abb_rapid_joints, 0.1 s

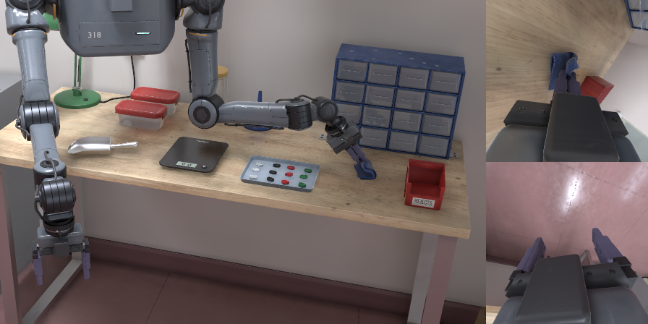R joints 33 -1 -2 57 -5 -90 7, 612 -215 777, 0 0 -100, 0 -100 0, 94. L joints 4 -3 57 103 32 -60 73, 264 697 823, 16 61 -77, 20 75 63, 7. Torso joints 438. Base. Camera 2020 -244 1749, -86 27 -44, 28 96 5
T_ROB_R: MoveAbsJ [33.3,-1.4,-2.1,57.1,-4.6,-90.4,7.1], vmax, fine, tool0;
T_ROB_R: g_MoveTo 94.0;
T_ROB_L: MoveAbsJ [3.8,-3.1,57.0,103.2,32.3,-60.1,72.6], vmax, fine, tool0;
T_ROB_L: g_MoveTo 6.7;
Set_torso [437.7];
Set_base [0.0,0.0,0.0];

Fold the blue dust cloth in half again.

T_ROB_R: MoveAbsJ [33.2,-1.4,-2.0,57.1,-4.6,-90.4,7.1], vmax, fine, tool0;
T_ROB_L: MoveAbsJ [3.0,-8.9,59.0,104.4,25.7,-47.3,75.9], vmax, fine, tool0;
T_ROB_L: g_MoveTo 5.4;
Set_base [0.0,-0.1,0.0];
